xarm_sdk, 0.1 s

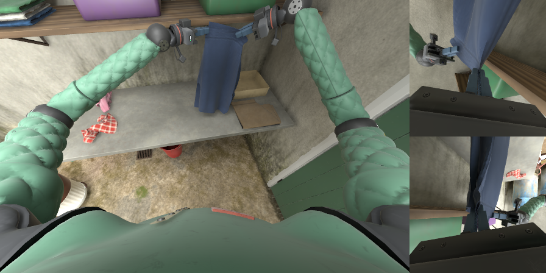R 846 -151 1333, 38 79 -48, -92 27 -29, 4. L 840 -4 1346, 55 -83 -6, 83 56 -6, 4. Base. Head 0 55. Camera 138 -1 1570, 57 0 -82, 0 -100 0
right.set_servo_cartesian([846.5, -150.6, 1333.1, -149.4, 56.0, -80.3])
right.set_gripper_position(34)
left.set_servo_cartesian([840.2, -3.6, 1345.9, -134.4, 85.4, 169.3])
left.set_gripper_position(31)
base.move(0.0, 0.0, 0.0)
head.move(0.0, 55.0)

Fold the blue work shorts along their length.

right.set_servo_cartesian([847.9, -150.3, 1331.8, -149.4, 56.1, -80.9])
right.set_gripper_position(14)
left.set_servo_cartesian([841.7, -3.8, 1344.2, -134.7, 85.5, 169.0])
left.set_gripper_position(0)
base.move(0.0, -0.1, 0.0)
head.move(0.2, 55.0)
